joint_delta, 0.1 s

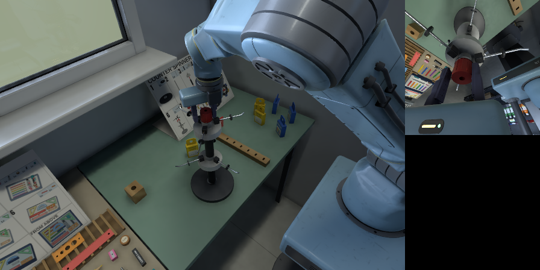R joints -65 44 -75 115 29 73 156, 484 105 332, 0 -1 -100, -50 -87 0, 41. Torso joints 575. Base. Camera 126 475 738, 54 -49 -69, -73 -68 -8

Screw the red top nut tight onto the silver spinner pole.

R514481525498488478436500 B500500500
